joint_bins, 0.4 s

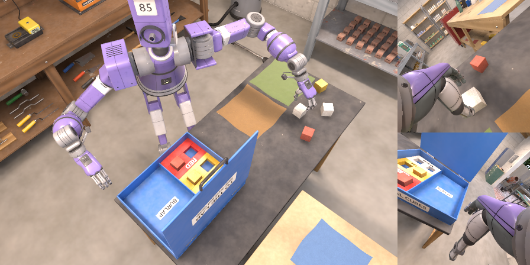R joints 29 55 25 114 73 -90 -14, 431 -390 179, 0 0 -100, 91 42 0, 96, tips 15 -12 123, 21 106 124, 4 106 125, -13 107 122. L joints 132 115 -116 94 80 -42 4, 326 627 88, -1 0 -100, -93 -36 1, 66, tips 15 -6 124, 24 -87 125, 6 -87 125, -10 -40 66. Torso joints 423. Base. Camera 1097 -105 1300, -54 12 -83, 31 95 -6

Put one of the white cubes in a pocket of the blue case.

128 128 128 128 128 128 128 255 128 128 128 128 128 128 128 128 128 128 128 128 126 121 106 120 126 152 135 177 128 128 128 128 128 128 128 128 128 128 128 128 128 128 128 128
